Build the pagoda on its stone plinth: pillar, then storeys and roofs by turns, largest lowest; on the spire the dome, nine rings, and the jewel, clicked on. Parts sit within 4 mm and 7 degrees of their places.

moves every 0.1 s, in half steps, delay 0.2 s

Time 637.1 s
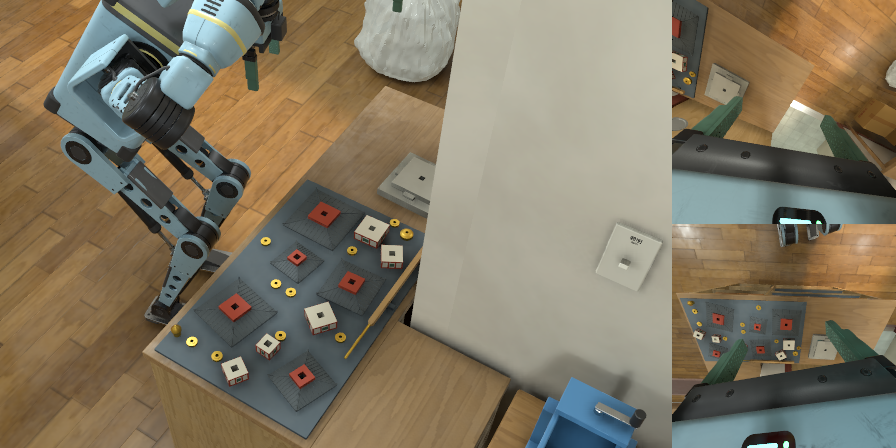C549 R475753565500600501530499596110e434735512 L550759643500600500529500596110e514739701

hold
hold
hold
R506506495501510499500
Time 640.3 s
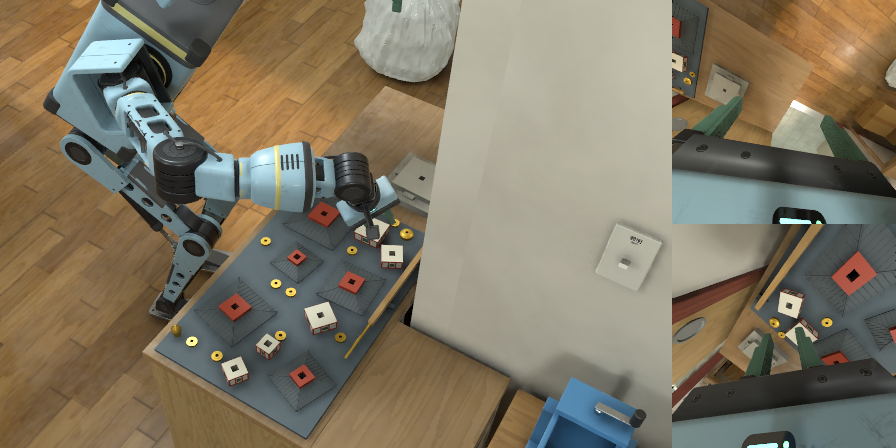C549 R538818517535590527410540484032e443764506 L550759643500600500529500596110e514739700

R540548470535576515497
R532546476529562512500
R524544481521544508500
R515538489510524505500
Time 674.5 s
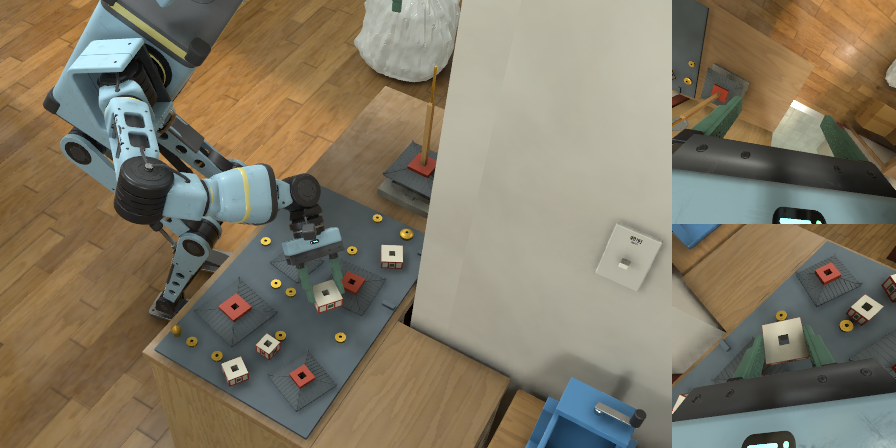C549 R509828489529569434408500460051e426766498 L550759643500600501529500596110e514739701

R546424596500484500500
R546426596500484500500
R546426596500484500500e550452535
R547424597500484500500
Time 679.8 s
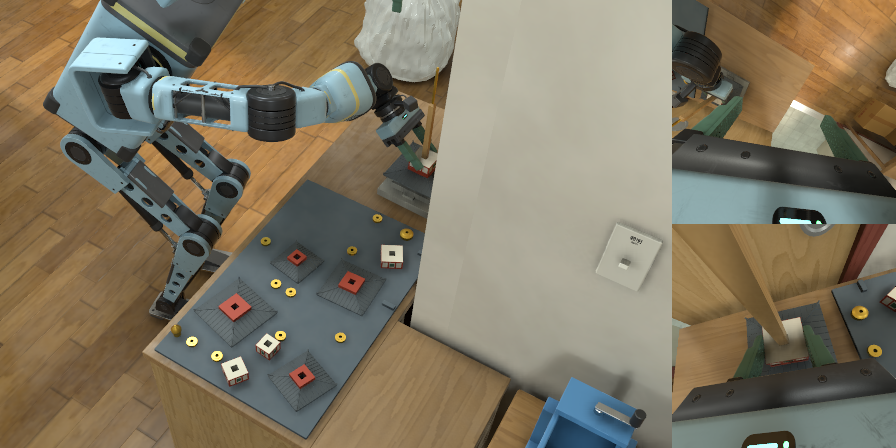C549 R564825576560569458443500418051e480765548 L550759643500600500529500596110e514739701

R500502500501500501510
hold
hold
hold
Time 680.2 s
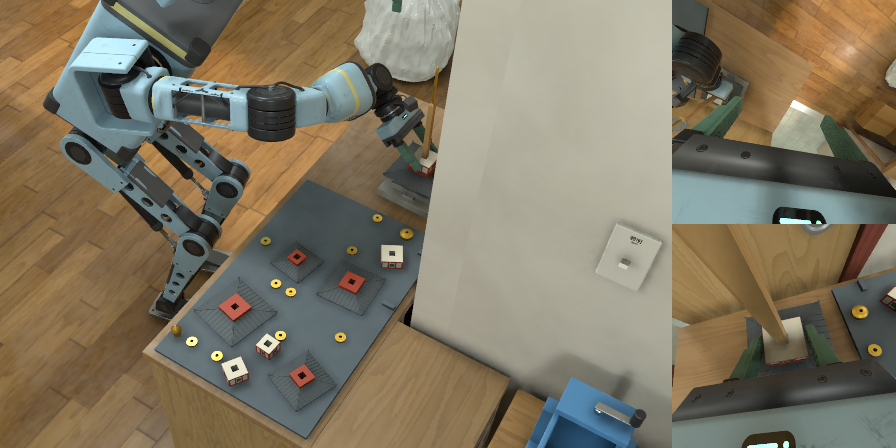C549 R564825576559569459443500418061e480765548 L550759642500600500529500596110e514739701

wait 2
R490490507
R476478516
R462468518
R451468511
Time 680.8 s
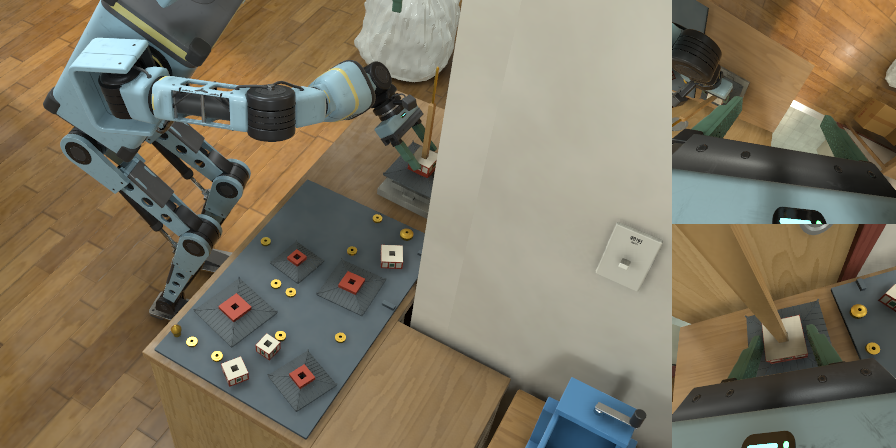C549 R561822578559569459443500418061e479763547 L550759642500600500529500596110e514739701

R440480481500502500500e474470459
R431498447500504500500
R421506421500506500500
R413508409500506500500
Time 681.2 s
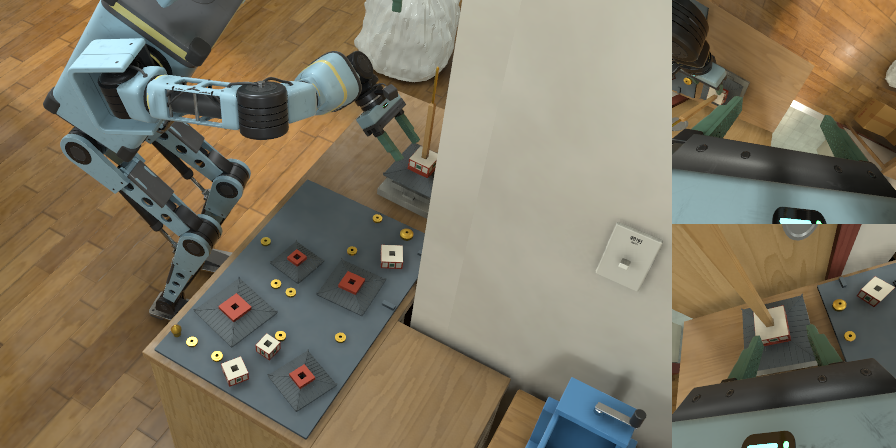C549 R547819572559569458442500419061e474758538 L550759643500600500529500596110e514739701

R410508406500506500500e427490412
R410508406500506500500e418494415
R410508406499506501500e412500420
R409510404499506501500e404504425
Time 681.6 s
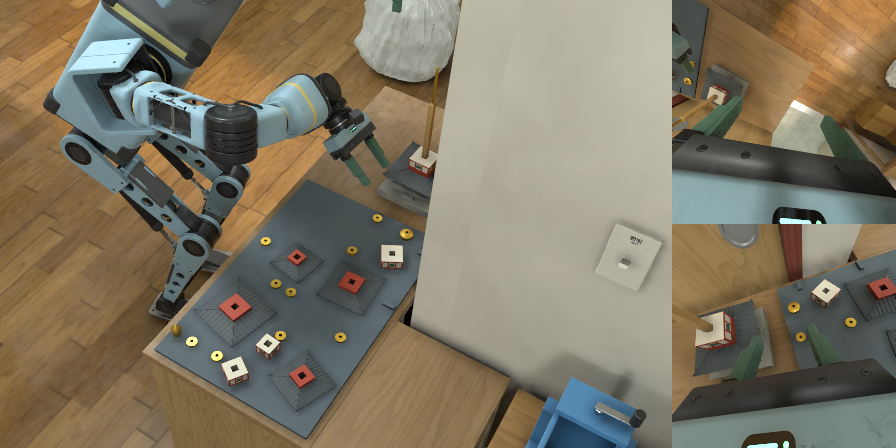C549 R530820554558569456439501421061e458757519 L550759642500600500529500596110e514739701

R410510406499506501500
R409508407500506500500
R409508407500506500500
R409508404499506501500e355548450
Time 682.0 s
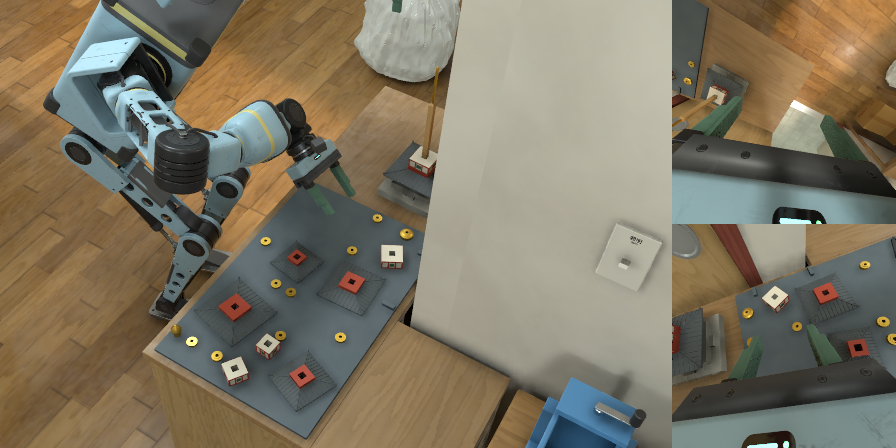C549 R510822534556569454436501423061e435760503 L550759642500600500529500596110e514739701

R409510404500506503500e349560466
R407510406500508503500e341564481
R407508406e337562504
R406508404500506500497e337560522
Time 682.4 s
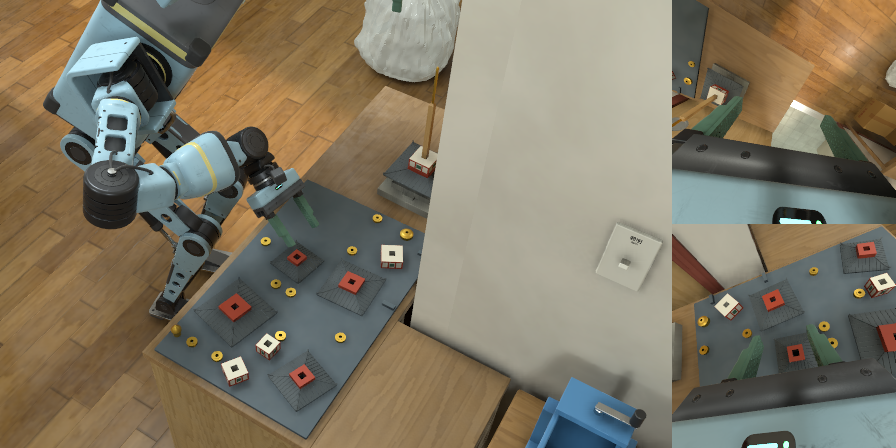C549 R490824514553569452433500426061e401772495 L550759642500600500529500596110e514739700

R406508404500508500500
R409512407499508501500
R421518421
R438526437500504500500e424528544
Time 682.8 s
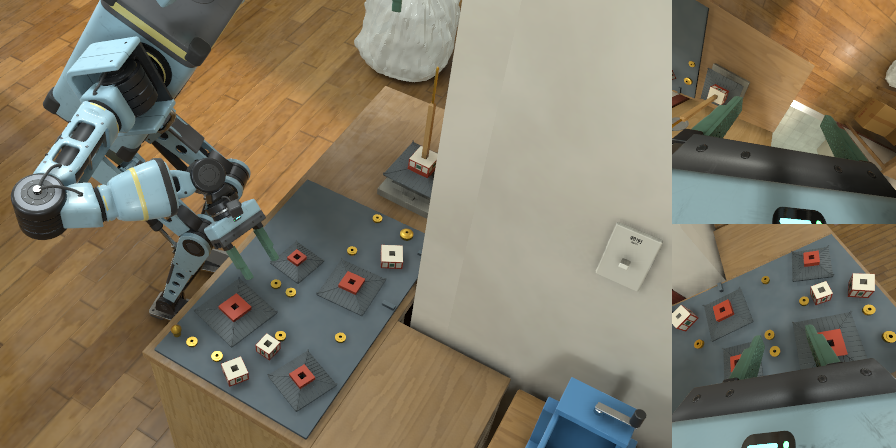C549 R468826492551569449429500429058e368784502 L550759642500600500529500596110e514739701

R462528461
R482524483
R495518494
R499512499
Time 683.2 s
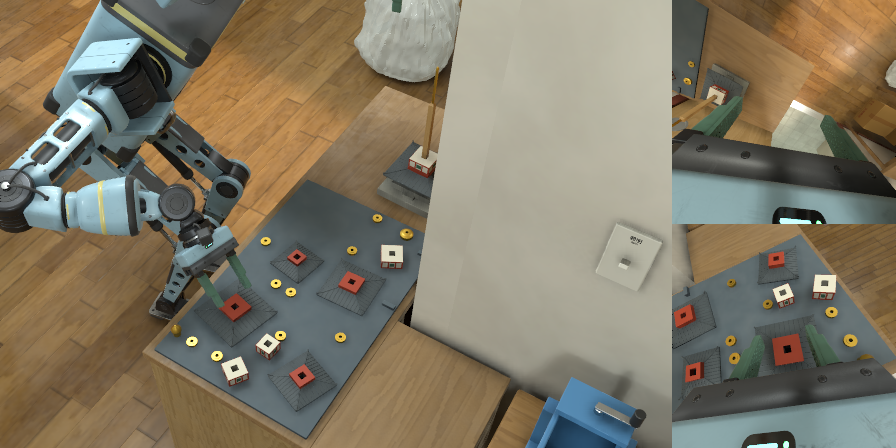C549 R461831485551569449428501430058e357788509 L550759642500600500529500596110e514739701

hold
hold
hold
R505516506
R508530512499500499500
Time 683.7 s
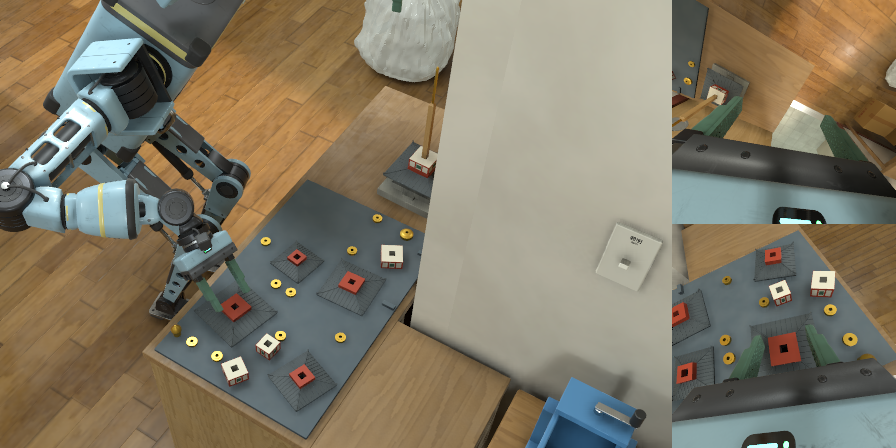C549 R461833485551569448428501430058e357788509 L550759642500600500529500596110e514739701

R505538509
R503536503
R499526499e501504499
R499516499e499508501
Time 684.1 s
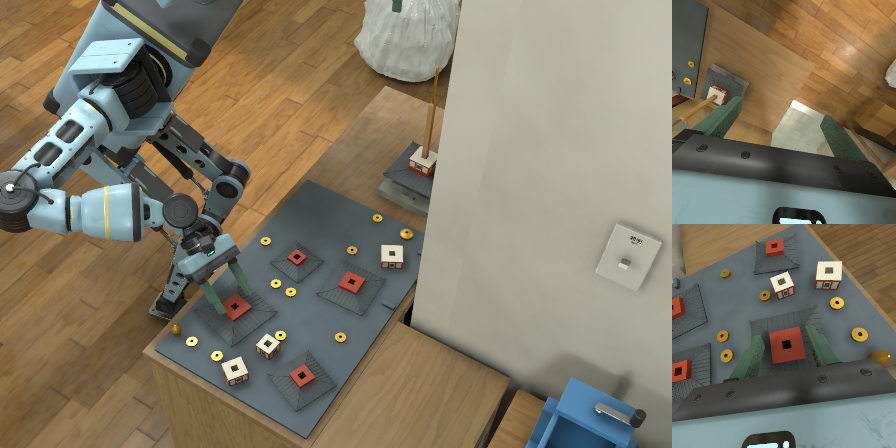C549 R462839486551568448428501430058e360787507 L550759642500600500529500596110e514739700

R500506500
hold
hold
R500502500500500500480
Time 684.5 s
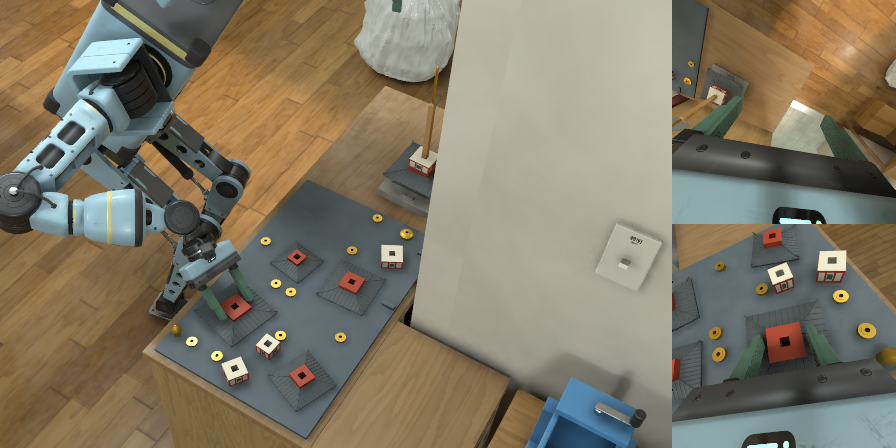C549 R462842486551568448428501430058e360788507 L550759643500600500529500596110e514739700

hold
hold
hold
hold
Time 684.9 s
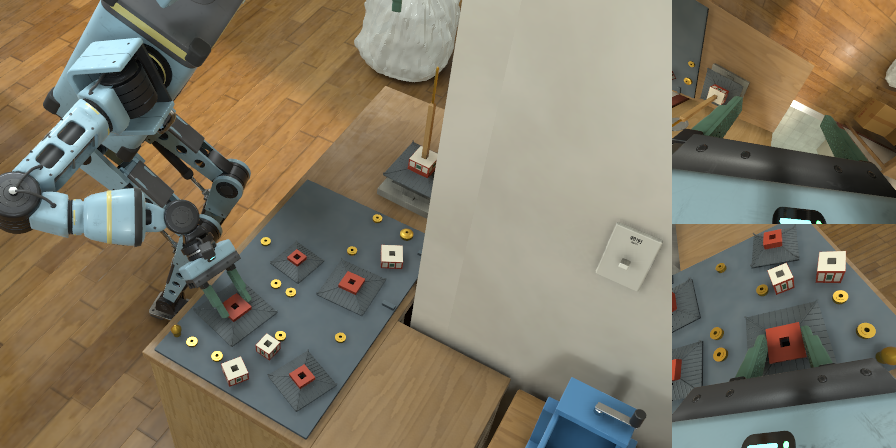C549 R462842486552568448428502431047e360788507 L550759643500600500529500596110e514739700

hold
R500488500
R503468503
R519444521
R537430545500498500500
R557424567500496500500
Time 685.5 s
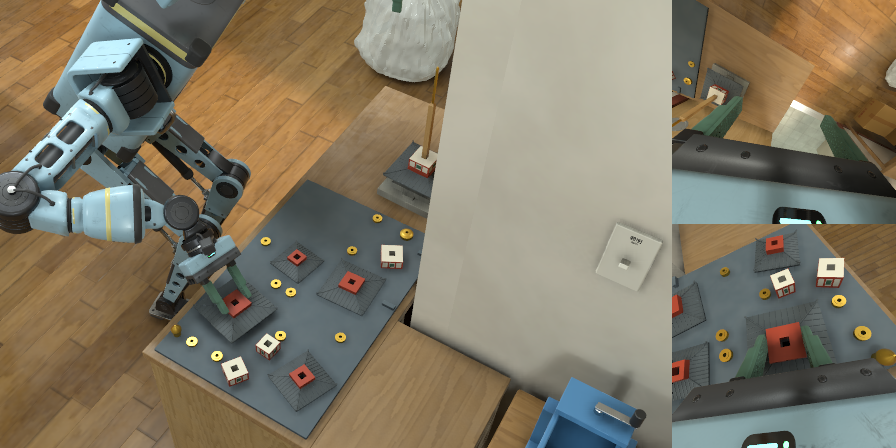C549 R465833490552568448428501430048e360787507 L550759642500600500529500596110e514739700

R568428579500496500500
R573430585500496500500
R573430585501494499500
R573430585501494499500e626436479
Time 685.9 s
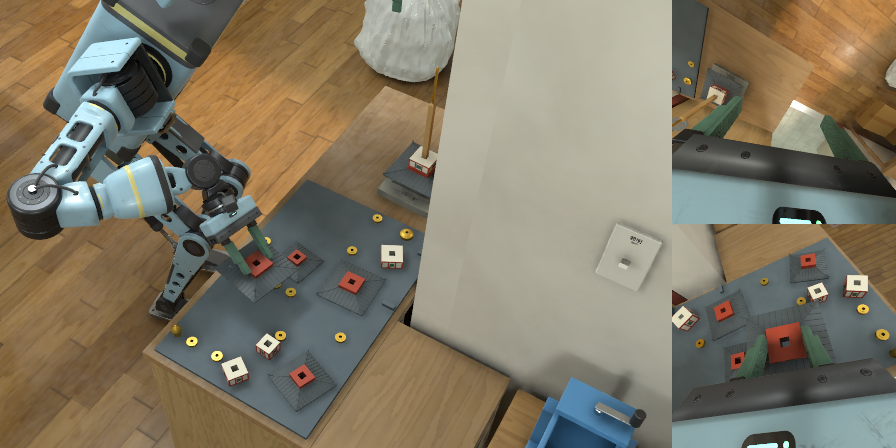C549 R477819504553569450430501428048e380780498 L550759642500600501529500596110e514739700

R572430586500496500500
R572430586500496500500
R573432588500494500500
R572430586500494500500
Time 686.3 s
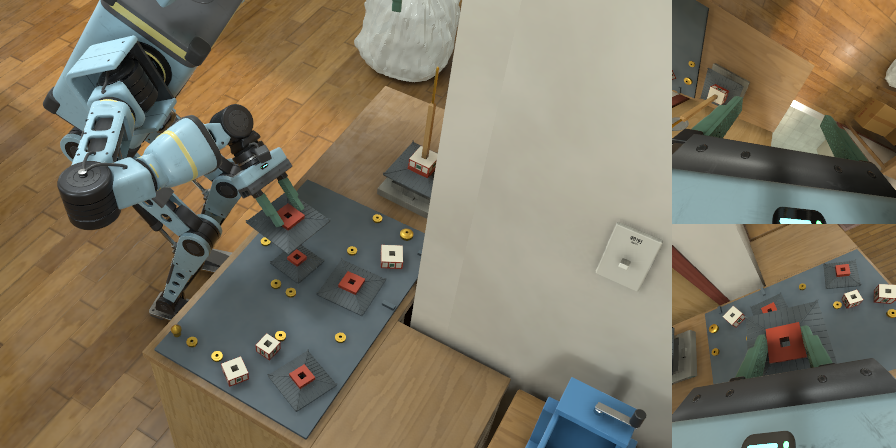C549 R492804522554569452433501426047e408765495 L550759642500600501529500596110e514739701

R572430586500494500500e610436541
R573430588501494499500e599436551
R573430588501494499500e593438562
R572432586500494500500e586446566
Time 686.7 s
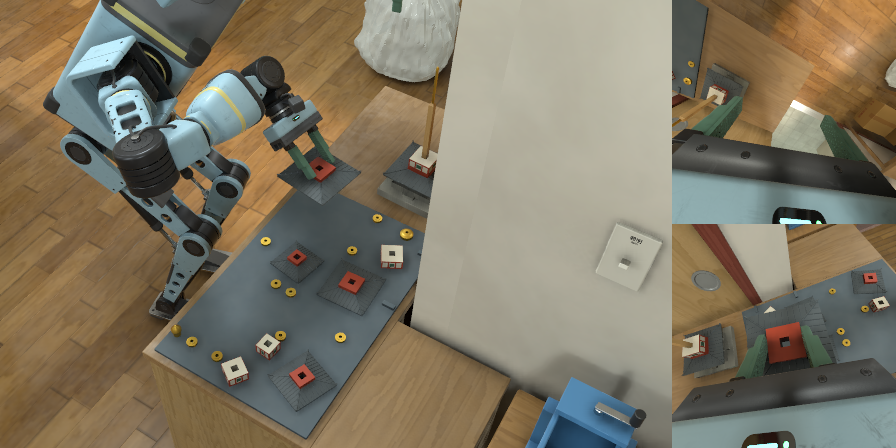C549 R508789541556569454436500423047e433751504 L550759642500600501529499596110e514739700

R572432586499494499500e580452571
R572432586e572452578
R572430586500496500500
R573430588501494499500
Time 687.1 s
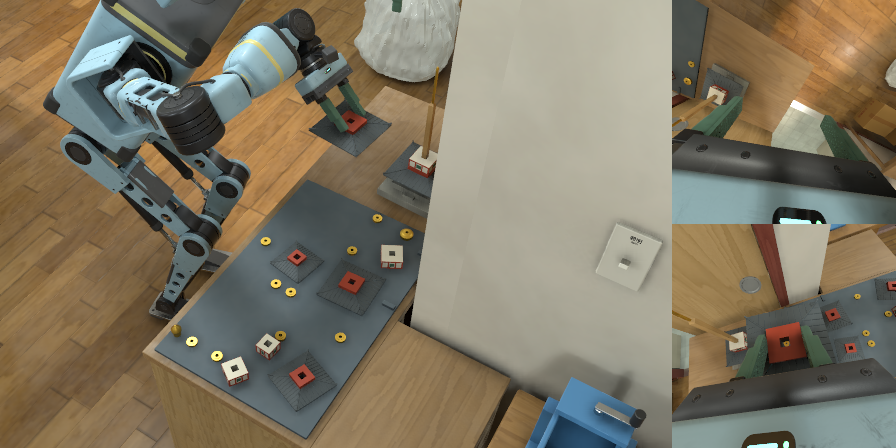C549 R526772562557569455439500421047e451739520 L550759642500600501529500596110e514739701

R572432586500494497500
R568436582499494499500
R561442574499494499500
R545456556
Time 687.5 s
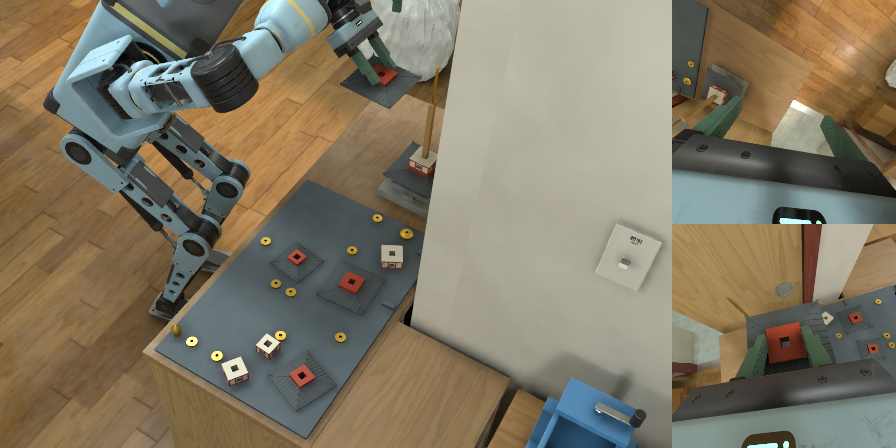C549 R540759578559569457441500419047e463733540 L550759642500600501529500596110e514739701

R529470536
R518482517501498499500
R509492508
R505496503
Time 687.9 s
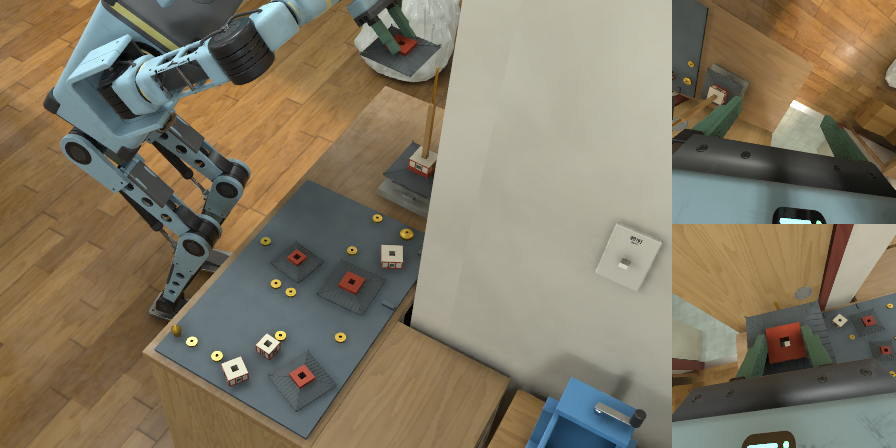C549 R547751587561568459443501418047e467731552 L550759643500600500529500596110e514739701

hold
hold
hold
hold
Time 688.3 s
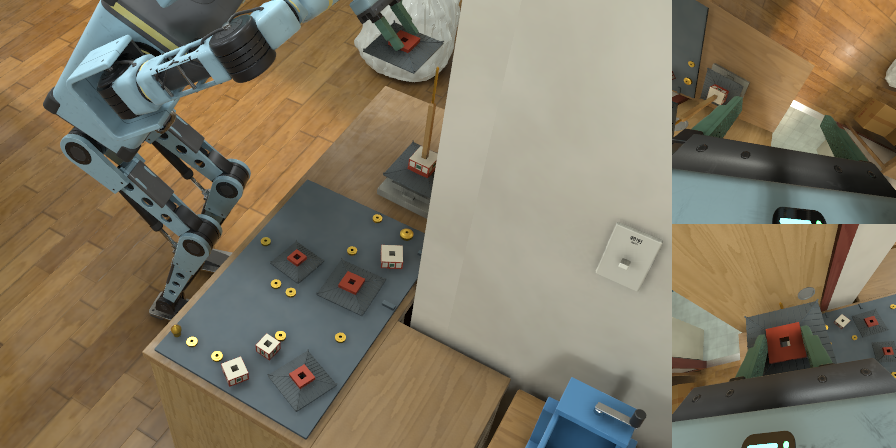C549 R548751588561568459443501418047e468731553 L550759642500600500529500596110e514739701

R513500491
R528500480
R549502467
R562502458
R563506457499500499500
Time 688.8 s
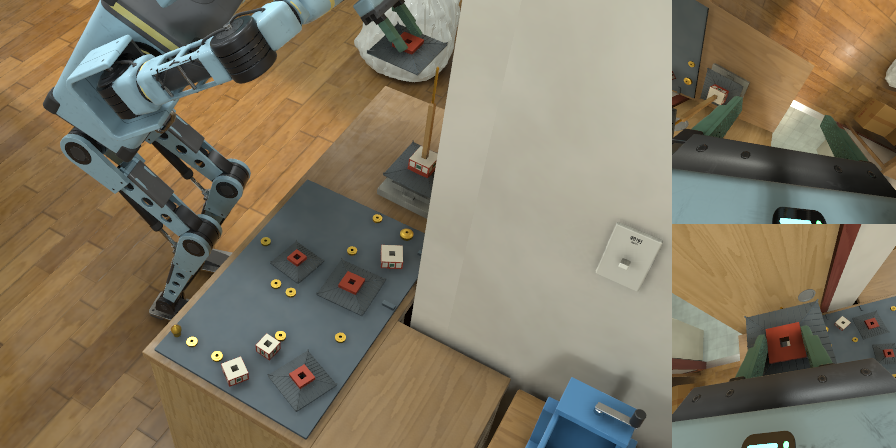C549 R554751584561568459443501418047e469732553 L550759643500600500529500596110e514739701

R553508463
R529518479
R510532493
R501548499e501510486
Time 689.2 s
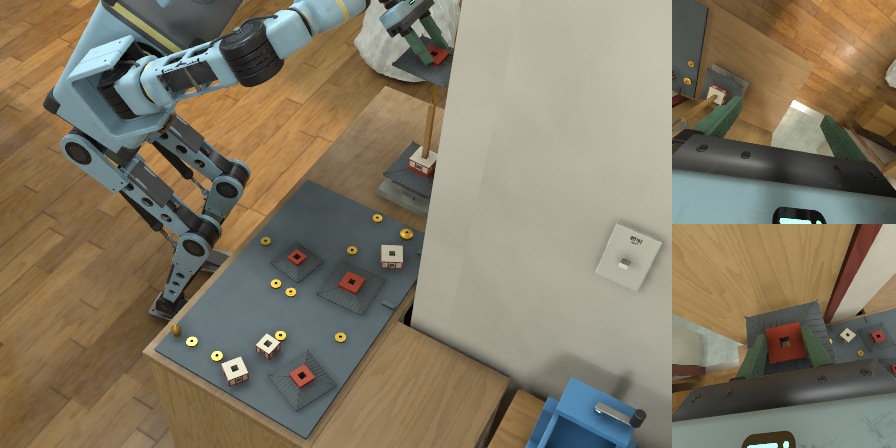C549 R564752577561568459443501418047e472736555 L550759642500600500529500596110e514739701

R501562499e504516483
R499572499
R499578499
R500566497500500503500
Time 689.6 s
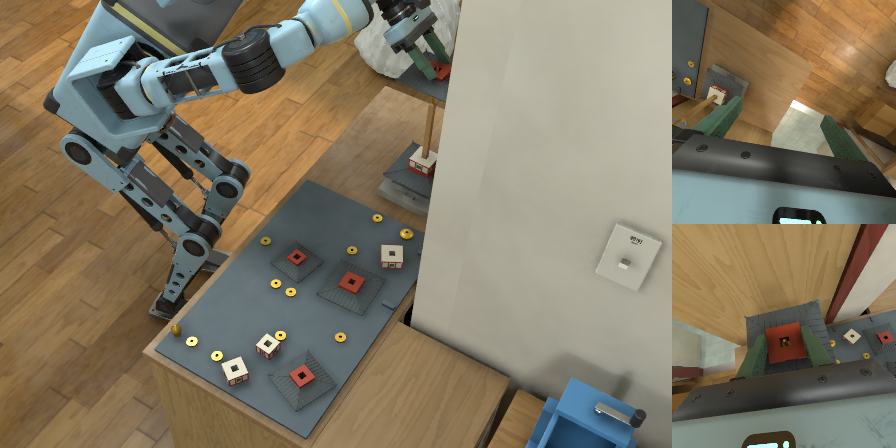C549 R565766576561568459443501418047e473740551 L550759642500600500529500596110e514739701

R500546500
R501534501500500500500
R500534500
R499548499
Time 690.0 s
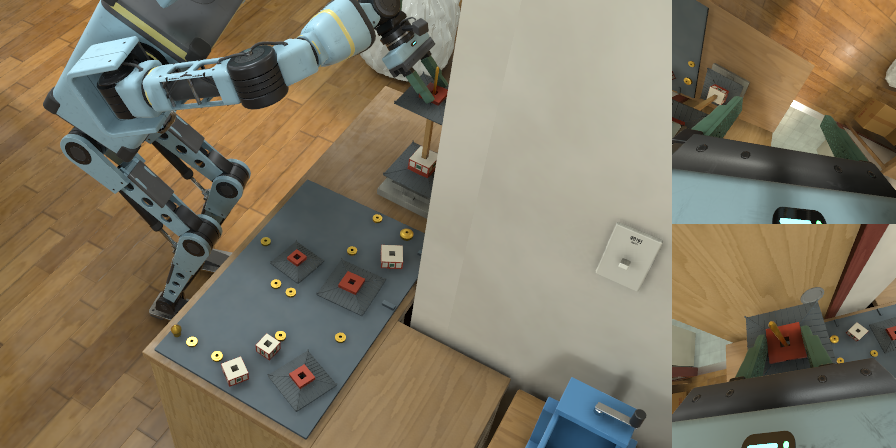C549 R565777576560568459443500418047e474745549 L550759642500600500529500596110e514739701

R499564499
R500578500
R500584500
R500586500
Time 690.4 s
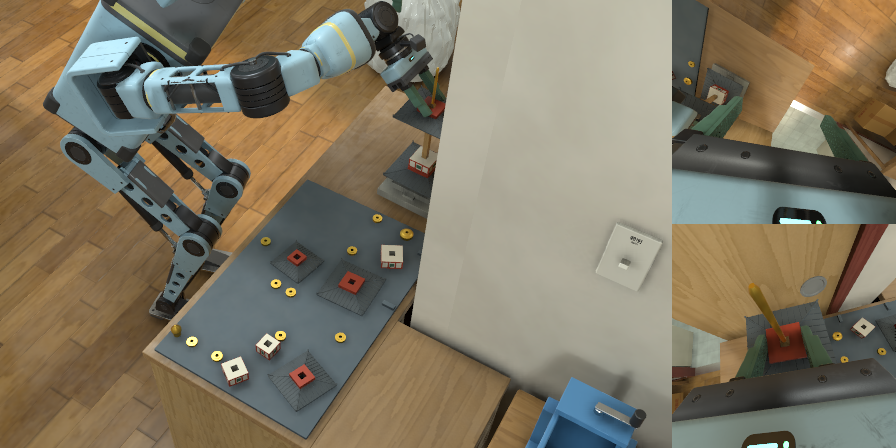C549 R565791576560568459443500418047e476751547 L550759642500600500529500596110e514739701

R499586501e510536499
R499580501e508534500
R500568500e508534500
R500548500e507526502
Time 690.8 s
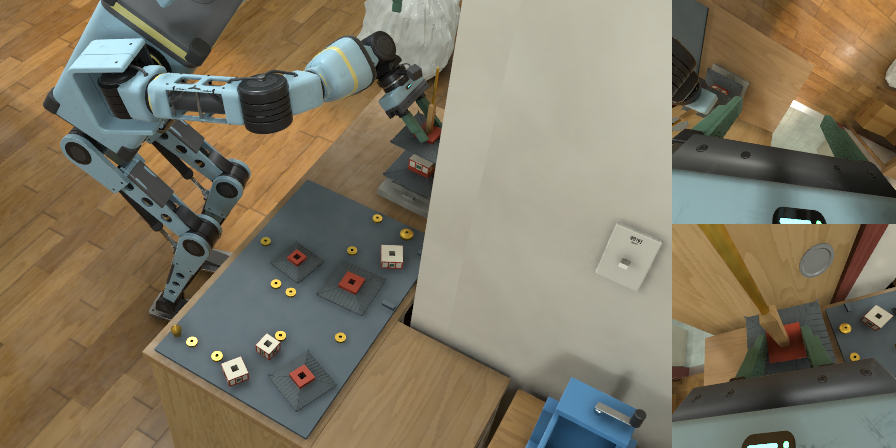C549 R565808575560568458443500418047e478760546 L550759642500600500529500596110e514739701

R500530500e504514502
R499514501
hold
hold
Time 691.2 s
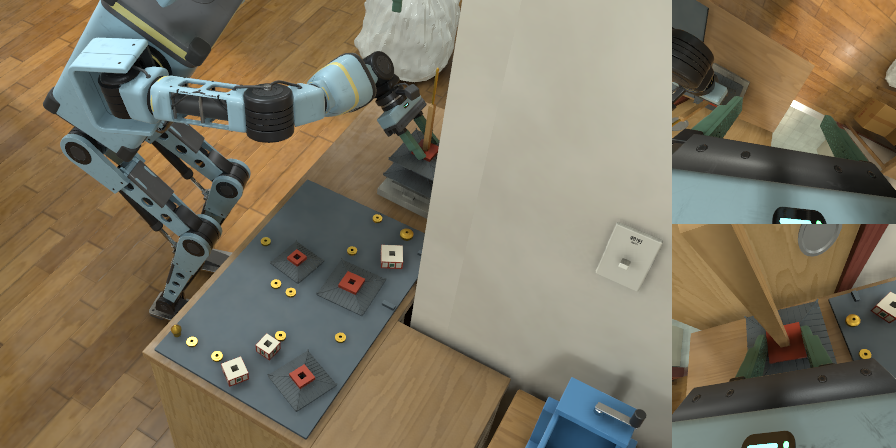C549 R565817575560568458443500418048e479764546 L550759643500600501529500596110e514739701

hold
R500502500501500501510
hold
hold
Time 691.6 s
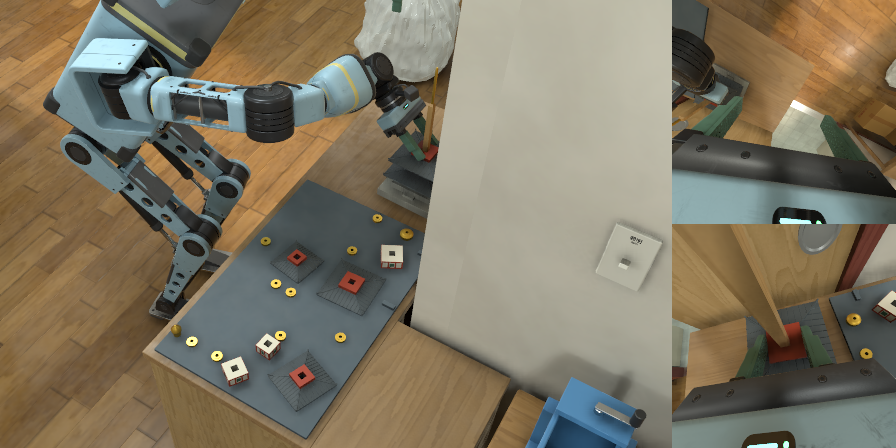C549 R565817576560569459443500418057e479764546 L550759642500600500529500596110e514739701

hold
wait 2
R487492509
R472484517
R457476517499498499500
